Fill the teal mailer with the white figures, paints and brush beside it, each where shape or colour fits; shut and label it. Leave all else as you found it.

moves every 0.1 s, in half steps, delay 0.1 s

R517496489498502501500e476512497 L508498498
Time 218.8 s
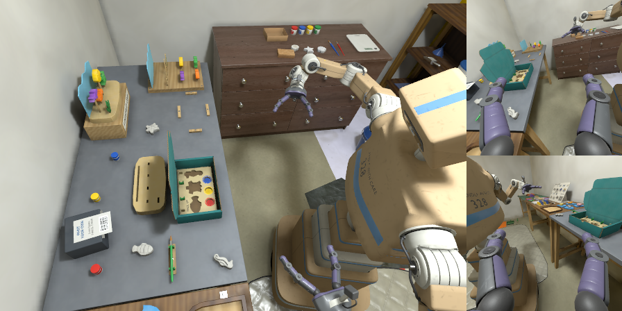C554 R571688445477509403403511524126t500426646i500574647e650676494 L559678295470516594594518528126t500575646i500426647e632697221

R520500485e474520493 L510490502
R516488487e473502496 L509486500503502501500e472478494
R515476490501500502500e471484497 L508478498e473470496
R515466490e471474497 L508468498e473458496
R517456489e474466498 L508460498e472448494
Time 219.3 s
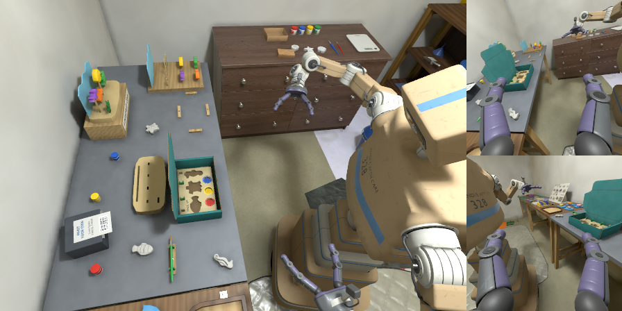C554 R572686444477508403404512524126t500426646i500574647e649676494 L560674296470515594595518527126t500575646i500426647e632695221

R517450489e476464497 L510452497501502502500e472442494
R517444489e473462496 L510446497e471440492
R515448490e473462496 L508452498e474440493
R515452490e473462496 L508454498e474440493
R515456490e473462496 L508458498e477442494
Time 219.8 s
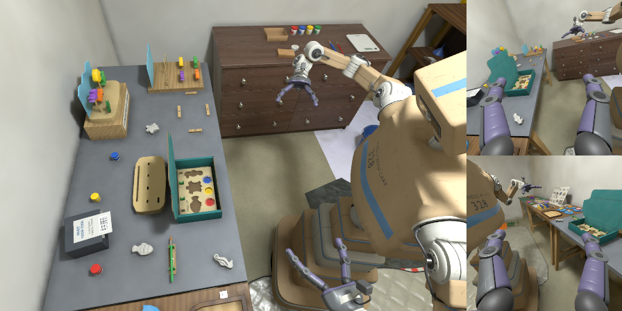C554 R572674444477508403404512524126t500426646i500574647e648666493 L560662295470515594595518527126t500575646i500426647e631684221

R515456490e473462496 L509458500e477444494
R515458490e473464496 L509462500e477446494
R515460490e473464496 L510462497e475446495
R515460490e471466497 L510462497e475446495
R517458489e470466495 L509460500e474446493
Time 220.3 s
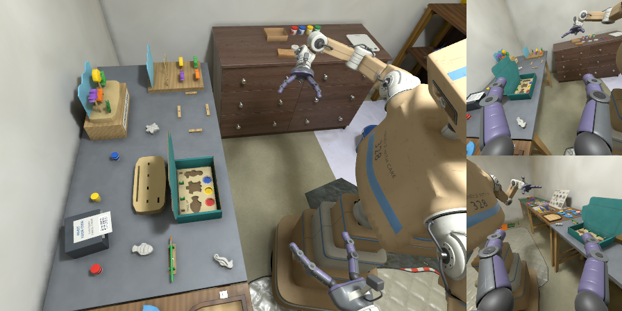C554 R572663444477508403404512524126t500426646i500574647e648655493 L560651295470515594595518527126t500575646i500426647e631674221

R517458489e470466495 L509460500e475444495
R515456490e470464495 L510458497e474442493
R515456490e470464495 L510458497e474444493
R514456488e470464495 L508460498e474444493
R516458487e470466495 L509462500e475446495
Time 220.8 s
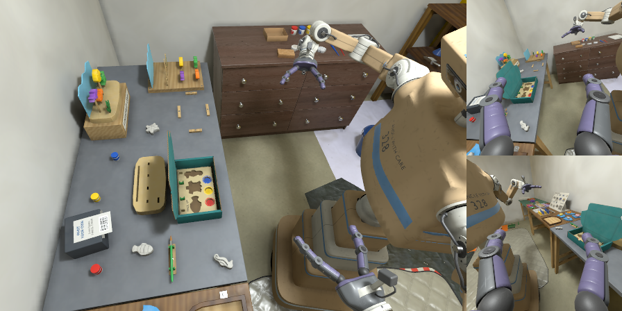C554 R572652444477508403404512524126t500426646i500574647e648645493 L560641295470515594595518527126t500575646i500426647e631664221

R517458489e470466495 L511460499e472444494
R515458490e469466496 L511460499e472444494
R514460488e468468494 L510464497e475448495
R514458488497502504500e468468494 L508462498e472446494
R515454490e468466494 L509458500e472442494
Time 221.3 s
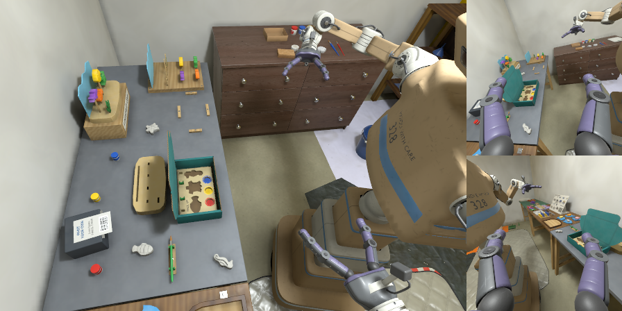C554 R572643444477508403404512523126t500426646i500574647e647635493 L560631295470515594595518527126t500575646i500426647e631654222

R515454490499502503500e468462494 L511458499e472442494
R515452490e468460494 L511458499e472442494
R517454489e466464495 L510460497e472444494
R514460488e465466493 L510466497e473446496
R514470488e465470493 L511474499e476452497
